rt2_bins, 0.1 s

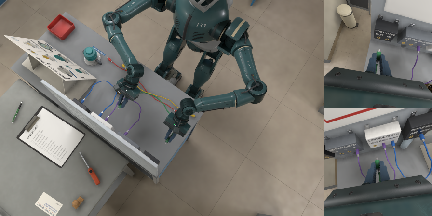R 626 -40 1094, 61 -1 -79, 0 -100 1, 12. L 626 245 1095, 61 1 -79, 0 -100 -1, 12. Base. Camera 873 359 2431, -25 -16 -95, -59 81 2

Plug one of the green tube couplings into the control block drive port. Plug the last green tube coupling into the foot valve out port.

0 128 128 128 128 128 128 255 128 128 128 128 128 128 255 129 128 128
